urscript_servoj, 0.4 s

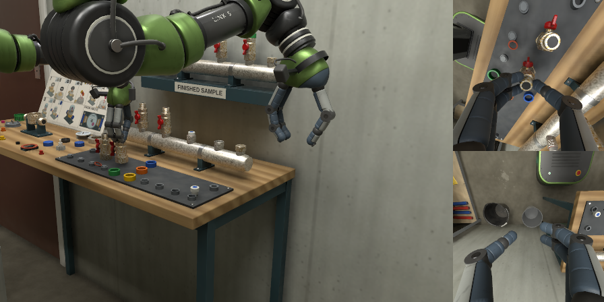R joints 9 -12 120 -39 -95 -111, 378 -334 195, 0 0 -100, -8 100 0, 37, tips 0 -28 146, 12 27 147, -12 27 147. L joints -2 -13 101 -19 -54 -148, 437 235 81, -2 -1 -100, 92 39 -2, 12, tips 0 14 145, 12 -16 146, -12 -15 146. Torso joints 790. Base. Camera -298 -688 375, 77 58 -28, 61 -79 3
servoj([0.1486, -0.2129, 2.0925, -0.6769, -1.6663, -1.9456]) # right
rq_move(180) # right
set_thumb([0.000, -0.028, 0.146]) # right
set_index([0.012, 0.027, 0.147]) # right
set_middle([-0.012, 0.027, 0.147]) # right
servoj([-0.0364, -0.2228, 1.7712, -0.3331, -0.9467, -2.5871]) # left
rq_move(230) # left
set_thumb([0.000, 0.014, 0.145]) # left
set_index([0.012, -0.016, 0.146]) # left
set_middle([-0.012, -0.015, 0.146]) # left
set_torso([0.790])
set_base([0.000, 0.000, 0.0000])

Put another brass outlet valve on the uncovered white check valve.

servoj([0.1488, -0.2137, 2.0932, -0.6768, -1.6658, -1.9454]) # right
set_index([0.012, 0.026, 0.147]) # right
set_middle([-0.012, 0.026, 0.147]) # right
servoj([-0.1134, -0.1072, 1.6729, -0.6317, -1.4434, -1.7346]) # left
rq_move(255) # left
set_thumb([0.000, 0.006, 0.142]) # left
set_index([0.012, -0.009, 0.144]) # left
set_middle([-0.012, -0.008, 0.144]) # left
set_base([0.000, 0.000, 0.0001])
